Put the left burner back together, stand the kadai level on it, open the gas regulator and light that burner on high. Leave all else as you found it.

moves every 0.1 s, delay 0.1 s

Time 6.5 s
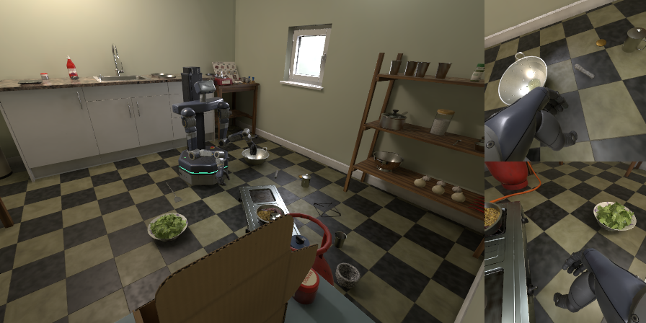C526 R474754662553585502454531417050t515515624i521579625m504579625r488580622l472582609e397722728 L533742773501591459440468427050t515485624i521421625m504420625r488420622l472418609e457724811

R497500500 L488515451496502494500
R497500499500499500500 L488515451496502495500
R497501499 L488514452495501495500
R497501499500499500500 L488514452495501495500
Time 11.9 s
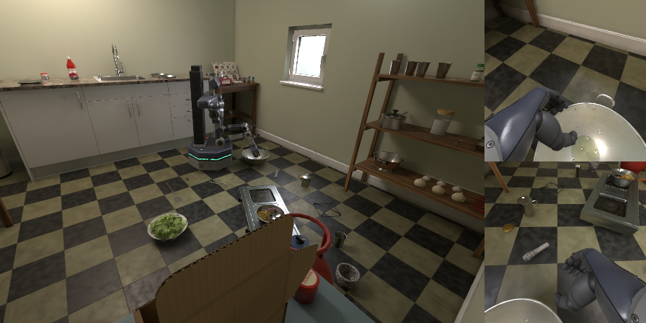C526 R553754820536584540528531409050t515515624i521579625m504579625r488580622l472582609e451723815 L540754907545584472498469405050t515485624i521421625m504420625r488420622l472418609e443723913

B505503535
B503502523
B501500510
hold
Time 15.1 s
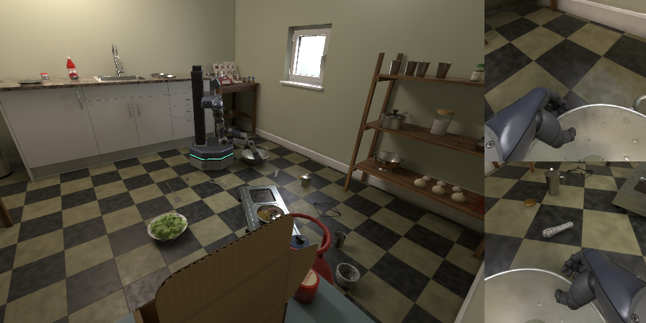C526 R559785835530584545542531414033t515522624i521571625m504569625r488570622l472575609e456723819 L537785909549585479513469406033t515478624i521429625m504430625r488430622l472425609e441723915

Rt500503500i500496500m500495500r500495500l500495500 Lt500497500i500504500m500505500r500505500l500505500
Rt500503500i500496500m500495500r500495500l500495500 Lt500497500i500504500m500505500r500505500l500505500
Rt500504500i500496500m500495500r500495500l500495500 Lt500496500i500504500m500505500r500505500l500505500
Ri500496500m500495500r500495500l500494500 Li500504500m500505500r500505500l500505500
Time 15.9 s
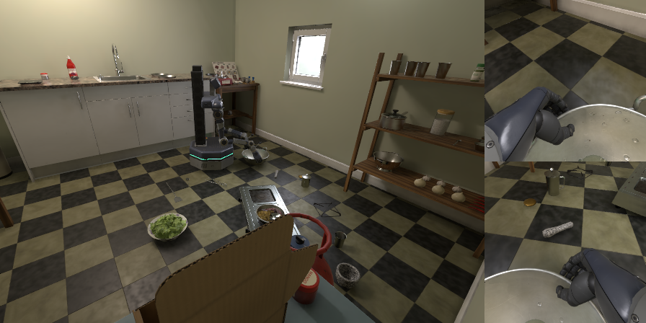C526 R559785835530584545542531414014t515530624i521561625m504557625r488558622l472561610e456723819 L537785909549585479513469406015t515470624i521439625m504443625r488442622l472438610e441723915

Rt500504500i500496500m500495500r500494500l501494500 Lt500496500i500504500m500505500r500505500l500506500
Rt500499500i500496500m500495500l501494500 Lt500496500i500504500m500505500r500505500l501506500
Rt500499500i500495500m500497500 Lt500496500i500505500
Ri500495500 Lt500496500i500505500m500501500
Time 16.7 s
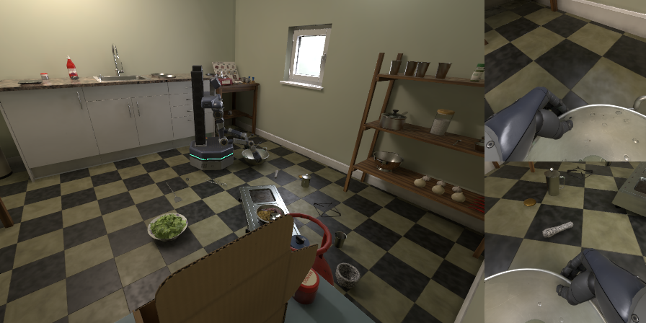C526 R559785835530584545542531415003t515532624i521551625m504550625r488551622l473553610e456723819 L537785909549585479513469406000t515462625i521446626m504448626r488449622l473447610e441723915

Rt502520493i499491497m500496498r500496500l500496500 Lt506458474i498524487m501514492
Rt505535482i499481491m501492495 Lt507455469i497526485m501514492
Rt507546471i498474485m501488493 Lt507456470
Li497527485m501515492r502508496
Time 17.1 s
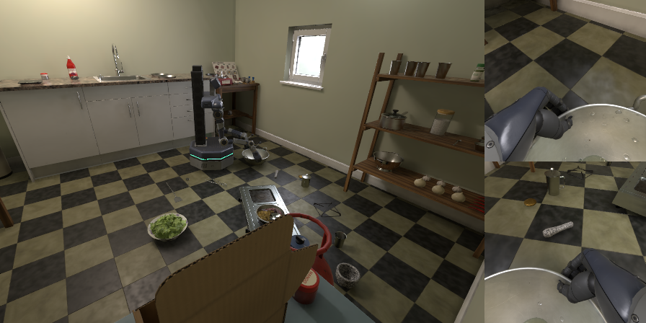C526 R559785835530584545542531415000t516536624i520550625m504547624r488547622l473549610e456723819 L537785909549585479513469406000t516459623i521447625m504449625r487452622l473451610e441723915

R500499498t506545471i498473484m501488493
Rt506544472
hold
hold
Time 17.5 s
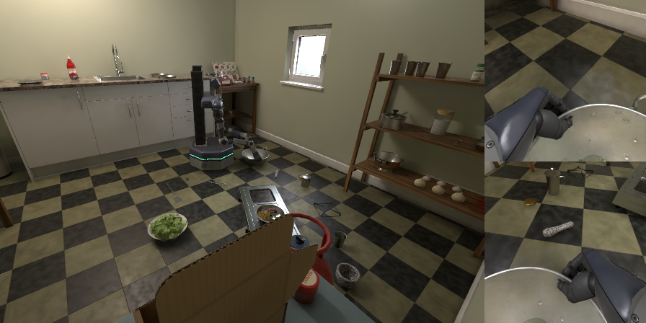C526 R559785835530584545542531415000t516537623i521549625m505547624r488547622l473549610e456723819 L537785909549585479512469406000t516460623i521448625m503450625r488454622l473451610e441723915

R500494498 L499495501
R500489498 L500489501
R501482498 L501483502
R501478499 L500480502
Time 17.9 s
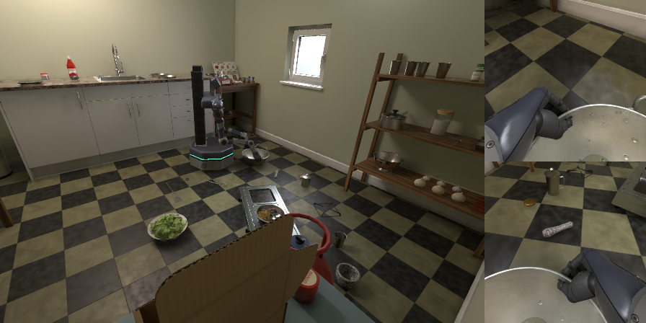C526 R559783835529585545542531414000t516537623i521550625m505547624r488547622l473549610e455723819 L537783909549585479512469406000t516460623i521448625m503450625r488454622l473451610e441723915

R500474499500501500500 L500475502
R500470498 L501471502
R502465499500501499500 L504466502500501500500
R504462499500503499500 L509462504500502500500
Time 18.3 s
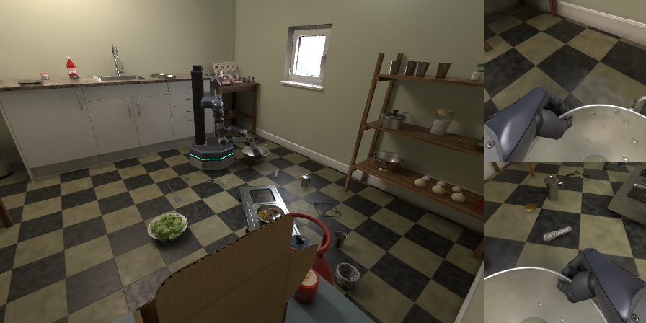C526 R558772835529585544541531414000t516537623i521550625m505547624r488547622l473549610e455723819 L537772909549585479512469406000t516460623i521448625m503450625r488454622l473451610e441723915

R509461501500505499500 L519461507499504499500
R514463503500506499500 L530464511499506499500
R518469505500507500500 L538470513500507500500
R520475506500508500500 L540475513500507500500
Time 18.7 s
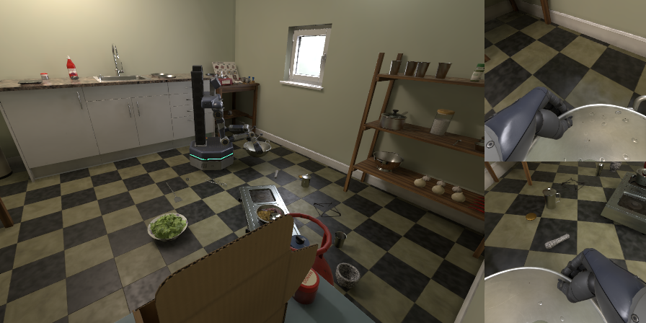C526 R563757836533585542534530411000t516537623i521550625m505547624r488547622l473549610e463721820 L547757912547585475505469405000t516460623i521448625m503450625r488454622l473451610e451720911

R517480505500507499500t505543472i497472483 L535480512500507499500
R513484504500505499500 L528484510500505499500
R508489502501503499500 L516489506500503499500
hold
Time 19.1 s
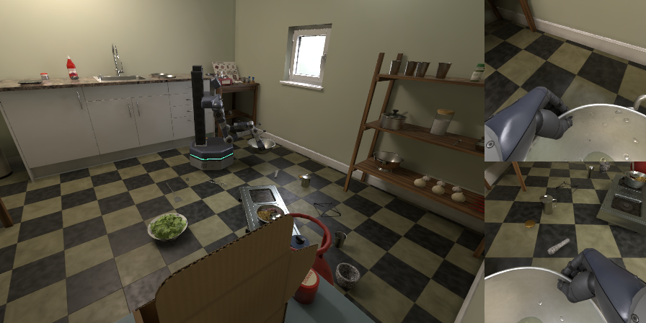C526 R570751839537585538526530408000t516537623i521550625m505547624r488547622l473549610e471719822 L561751915544585471496469405000t516460623i521448625m503450625r488454622l473451610e461717909

hold
hold
Lt506456471m502515491r501505497
B501500497
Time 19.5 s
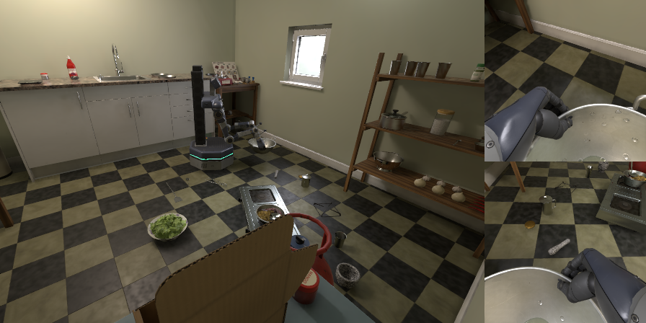C526 R570751839537584539525531408000t516537623i521550625m505547624r488547622l473549610e471719822 L561751915544585470495469405000t516460623i521448625m503450625r488454621l473451610e461717909

B502500492
Rt504543473i497471483m501488493 B504501486
B506502480
B507502475
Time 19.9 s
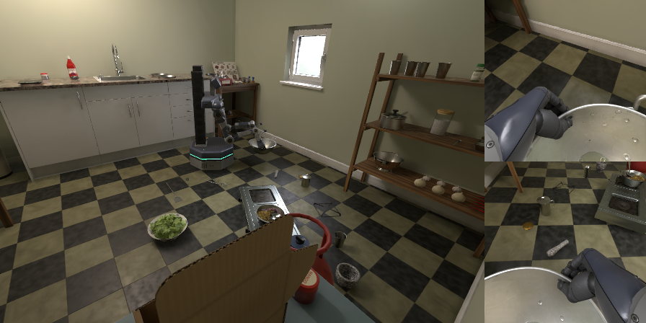C526 R570751834538584538523531408000t516537623i521550625m504547624r488547622l473549610e470719821 L564751911543585469492469405000t516460623i521448625m504450625r488454621l473451610e464717908

B508501469
B510502464
B512502459
B513502454
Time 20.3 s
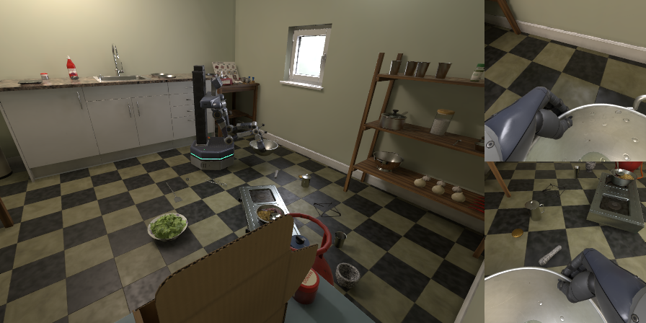C526 R570751820542584534513531406000t516537623i521550625m504547624r488547622l473549610e469719817 L571751897540585465483469406000t516460623i521448625m504450625r488454621l473451610e472717904

B514503448
B515503444
B517503440
B518503437
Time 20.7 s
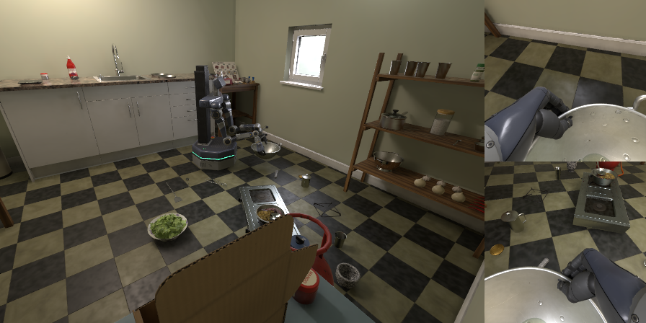C526 R566751798547584526498531405000t516537623i521550625m504547624r488547622l473549610e466719810 L580751874533585459467469411000t516460623i521448625m504450625r488454621l473451610e484717896

B519503433
B519503429
Rt504543473i497471481 B520504426
B521504424
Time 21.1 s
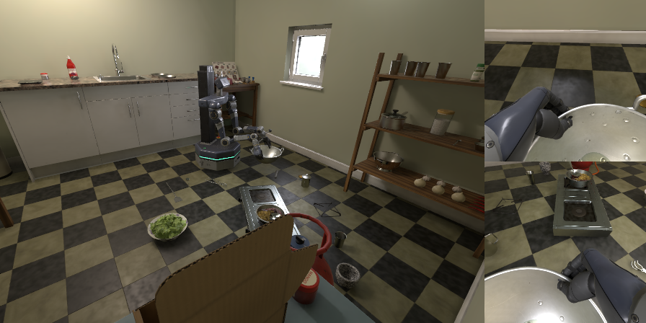C526 R556751770551584516477531408000t516537623i521550625m504547624r488547622l473549610e461719803 L586751841524585453449469419000t516460623i521448625m504450625r488454621l473451610e497717883

B522504422
L501497501 B523503420
B523503418
B523504417
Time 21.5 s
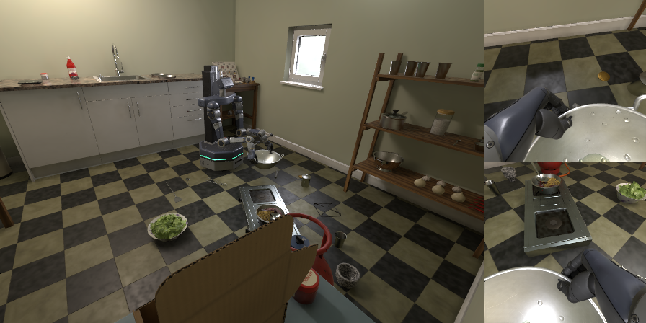C526 R538751741553584503456531416000t516537623i521549625m504547624r488547622l473549610e453719797 L584751803512585448431469434000t516460623i521448625m504450625r488454621l473451610e508717865

B523504416
B523504416
B523503416
B523503417
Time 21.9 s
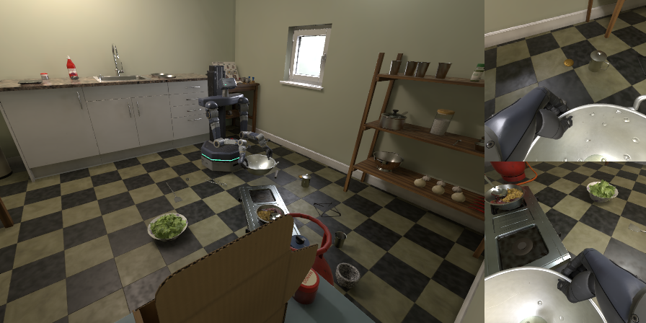C526 R511751717552584489435531430000t516537623i521549625m504547624r488547622l473549610e443719792 L572751764498585447417469454000t516460623i521448625m504450625r488454621l473451610e514717844

B523504418
Rt503543474i497470482 B523504420
B522504421
B521503423
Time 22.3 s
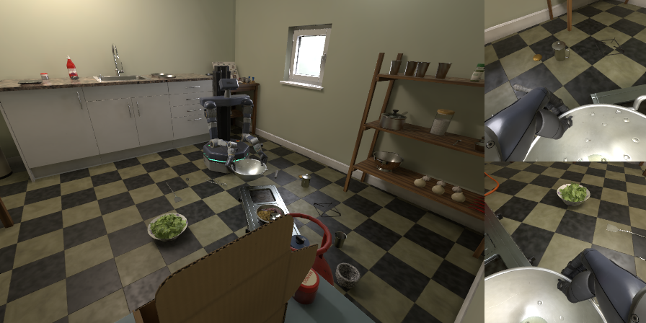C526 R480751700548584476420531449000t516537623i521549625m504547624r488547622l473549610e434719790 L551751731485585449408469477000t516460623i521448625m504450625r488454621l473451610e515717823

B521503426
B520503429
B519503431
B518503435
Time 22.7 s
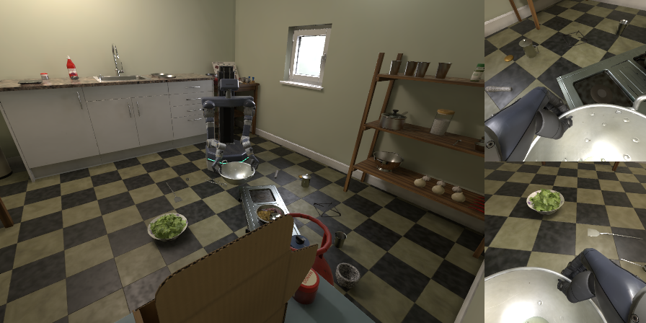C526 R449751693541584466410531468000t516537624i521549625m504546624r488547622l473549610e424719791 L525751706474585454405469498000t516460623i521448625m504450625r488454621l473451610e511717805

B517503439
B516503443
B514503448
Ri497470481m501490494 B513503453
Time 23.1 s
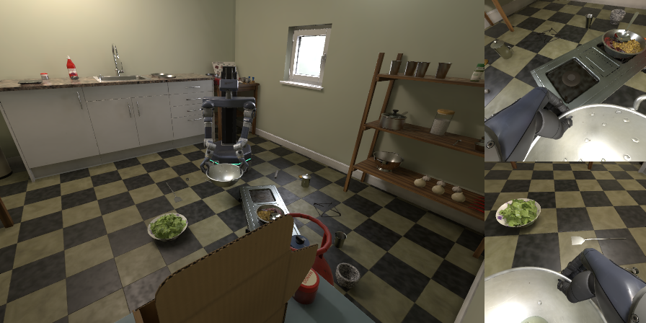C526 R423751692535584459406531485000t516537624i521549625m504546624r488547622l473549610e417719792 L500751691465585460406469516000t516460623i521448625m504450625r488454621l473451610e505717791

B512503457
Lt505457471i497527484r500505497 B510502462
B509502468
B508501474
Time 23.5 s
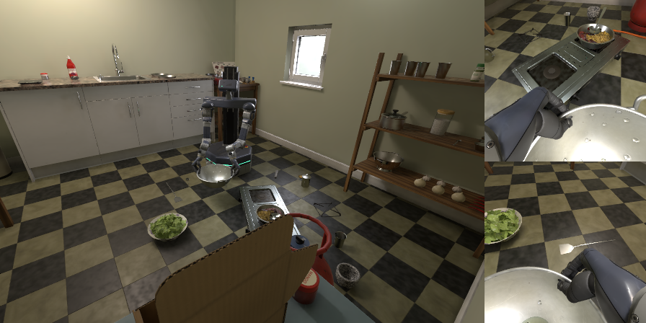C526 R405751694529584455405531497000t516537624i521549625m505547624r488547622l473549610e413719794 L482751684461585464409469528000t516460623i521448625m504450625r488454621l473451610e500717782

R499497500500500501500 B506501479
Lr502504498 B504501484
B502501490
hold
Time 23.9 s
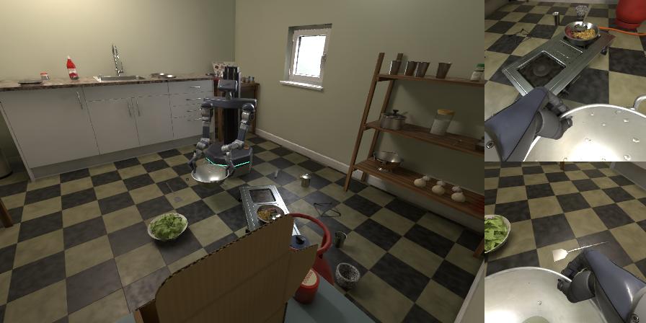C526 R397751696526585454405531503000t516537624i521549625m505547624r488547622l473549610e411718795 L473751681459585467411469533000t515460623i521448625m504450625r487454621l473451610e497717779

hold
hold
hold
R497510502500501500500 L496510500500501500500
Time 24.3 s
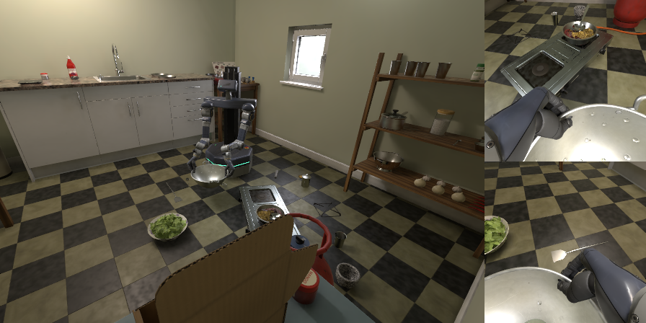C526 R397751696526585453405531504000t516537624i521549625m506547624r488547622l473549610e411718795 L473751681458585467411469533000t515460623i521448625m504450625r488454621l473451610e497717779

R492523504 L492523500
R489533505500502500500 L488532500500502500500
R487535506 L486534499499502500500
R488535506499502500500 L487534499499502501500
